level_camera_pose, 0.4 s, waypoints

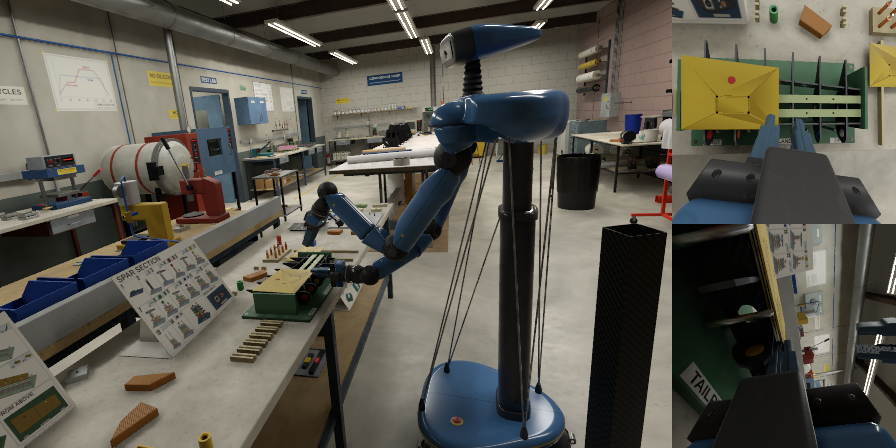R -135 564 1468, -95 -3 30, 3 -100 -1, 2. L -148 444 1487, -42 88 20, 43 0 91, 26. Base. Camera 1434, -2 25 97, 100 9 0
R466641617405497530503400499002 L463611622458588520543500591026 B500500500

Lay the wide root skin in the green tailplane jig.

R466642617404499529501400500000 L463611622457588520542500591026
